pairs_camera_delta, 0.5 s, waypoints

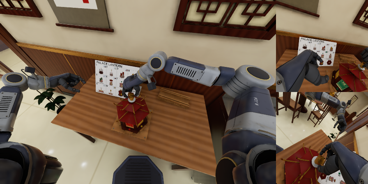R -37 19 531, -1 63 78, -100 -1 0, 21, tips 9 23 125, 21 72 125, 6 45 69, -10 41 62, -22 40 56. L -329 -34 556, 78 48 40, -15 76 -63, 33, tips 15 -14 124, 15 -80 125, 6 -43 74, -10 -40 66, -21 -39 59. Base. Camera 739, 0 -64 -77

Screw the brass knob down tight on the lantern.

R: position x=+0 y=-1 z=+0 rotation rx=-0.4 ry=+0.5 rz=-0.2 grip=-21 thumb thumb_x=-3 thumb_y=+20 thumb_z=-2 index index_x=+5 index_y=-21 index_z=-4 middle middle_x=+0 middle_y=+0 middle_z=+0 ring ring_x=+0 ring_y=+1 ring_z=-1 little little_x=+1 little_y=+0 little_z=-1 | L: position x=+1 y=+0 z=+0 rotation rx=+0.0 ry=-0.1 rz=+0.0 grip=+1 thumb thumb_x=+0 thumb_y=+0 thumb_z=+0 index index_x=+0 index_y=+1 index_z=+0 middle middle_x=+0 middle_y=+0 middle_z=-1 little little_x=+0 little_y=+0 little_z=+0 | base forward=+0 left=+0 turn_left=+0.0
